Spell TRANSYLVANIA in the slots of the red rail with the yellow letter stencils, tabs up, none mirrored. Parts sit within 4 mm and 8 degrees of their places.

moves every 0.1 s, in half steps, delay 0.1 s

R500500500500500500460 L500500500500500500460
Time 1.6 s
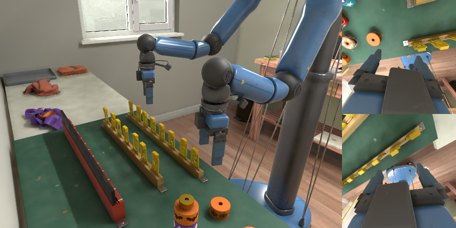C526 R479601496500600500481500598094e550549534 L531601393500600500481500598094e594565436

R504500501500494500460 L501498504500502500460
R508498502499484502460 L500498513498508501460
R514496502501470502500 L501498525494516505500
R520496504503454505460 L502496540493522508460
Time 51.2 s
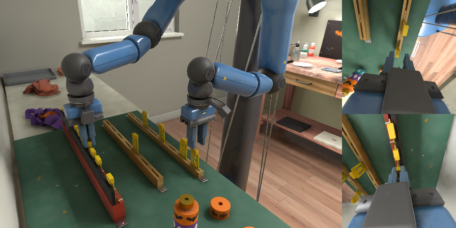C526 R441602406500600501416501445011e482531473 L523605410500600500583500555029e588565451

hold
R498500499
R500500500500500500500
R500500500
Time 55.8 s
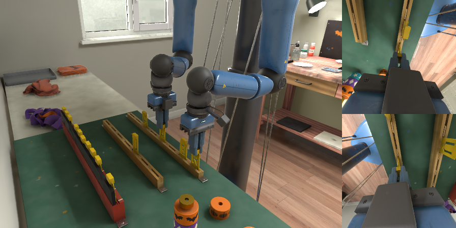C526 R495610451500600501416500445011e516565527 L523610410500600500583500555011e589565452

R501444506490500502500 L503432503493486512500
R500444510483500505500 L506422505488470524500
R497444510479500506500 L499424502491446526500
R490444510479500506500 L487434494498424524500
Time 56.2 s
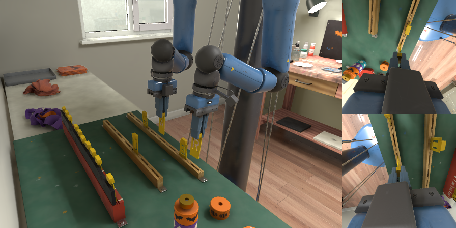C526 R495598452497600491417493445011e517566530 L523595410489599493572513568011e593564454

R469442506484500507500 L472448487505412522500
R448442501485500509500 L458460479512406523500
R428454500490502510500 L449470474516406521500
R415466503495502509500 L446478474519406518500
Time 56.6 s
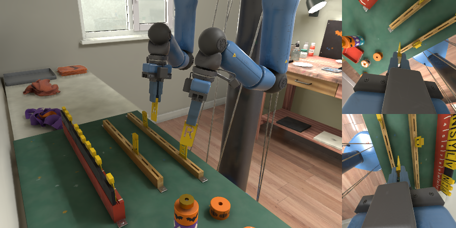C526 R487585454492597478417481447011e518566533 L516584407478597487510516598011e590565452

R411476505498500509500 L443484474522406518500
R410484506501500508500 L442486473522406518500
R410492506504502508500 L442490473523406516500
R408496502505502507500 L440496472524406515500
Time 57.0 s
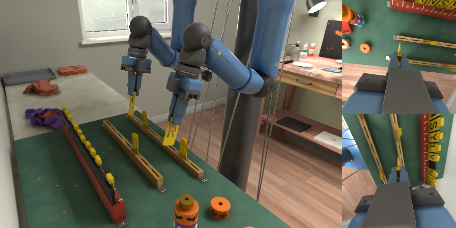C526 R467580455486596477418476448011e513565526 L503581401476596486441497581011e578566445

R409502498505502504500 L439500471524406515500
R409506495506500502500 L437502469524406512500
R412510490508500499500 L437506469525406510500
R416514486511502496500 L437510469525406507500
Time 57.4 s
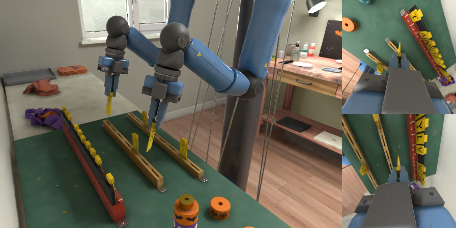C526 R446581454484597482418476447011e504563518 L490581394477596487404480519011e565565437

R418520480513500490500 L433516466524410502500
R422524475516500487500 L429522460523418493500
R430530471517500485500 L426528458520442485500
R438534468515500484500 L429534457516468480500
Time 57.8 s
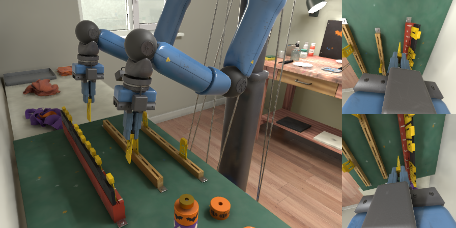C526 R428586449492599493417490446011e489556507 L474585386487599492412485454011e549559428

R449534471512500489500 L439536463511486483500
R462532477505500494500 L453536469507496488500
R479526485501500498500 L471530482
R492516494 L485520490500502500500
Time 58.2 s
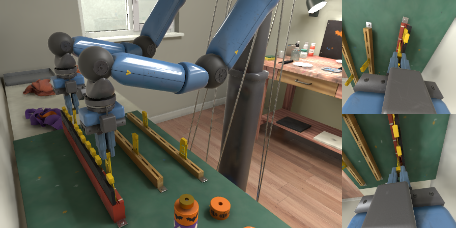C526 R417595443501600500416501445011e476546496 L461594378500600500417500444011e530547417

R498506499 L495510496
hold
hold
hold
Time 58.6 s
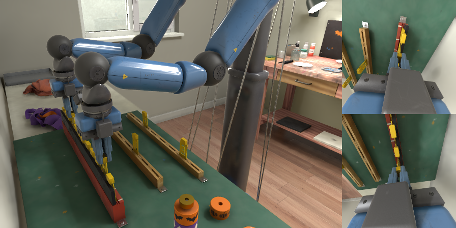C526 R417596443500600500416500445011e476545496 L460596377500600500416499445011e529546417

hold
R500512500 L500510500
R500522500 L502522501
R503526500 L502528501
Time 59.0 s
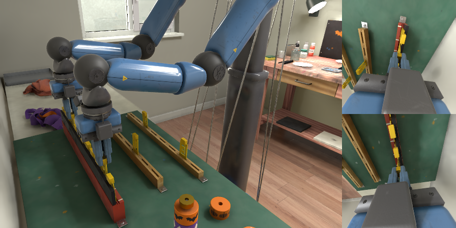C526 R417598443500600500416500445011e476545496 L460598377500600500416500445011e529546417

R501528498 L500528500
R498524499501500498500 L497522497501500498500
R497516497503500497518 L496516499504500495518
hold
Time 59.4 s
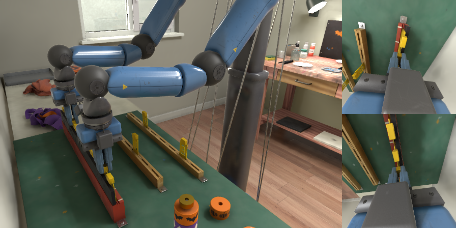C526 R417603443501600501416502445011e476545496 L460603377501600501416501445011e529546417

R498502499 L498502499
hold
hold
hold
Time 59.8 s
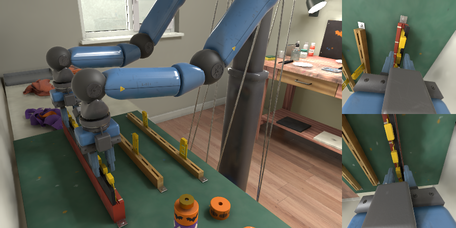C526 R416604442502600502416502445029e475544495 L459604377502600501416502445029e528545416

R502496501 L502494501
R502476501 L502476501
R503456503 L505458504499500502500
R518454512497500503500 L518454512496500505500
R538462526494500508540 L537460525495500506540
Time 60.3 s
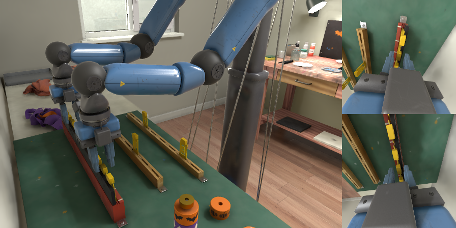C526 R416599443501600501416502445029e475544495 L460599377501600501416502445029e528545416

R559470538491500514540 L559470538491500514540
R574476548488500518540 L574476548488500518540
R578482550488500518540 L578484550488500518540
R572488548489500517540 L573488547489500517540
